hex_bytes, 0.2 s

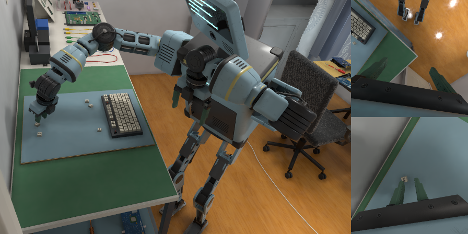R -454 874 962, -30 94 15, 42 -1 91, 27. L 139 601 773, 0 100 0, 77 0 -64, 110. Base. Camera 925, 10 63 77, 99 -16 0

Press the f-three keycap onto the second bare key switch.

83C78389B833808773C1E800800800800800800000800800800
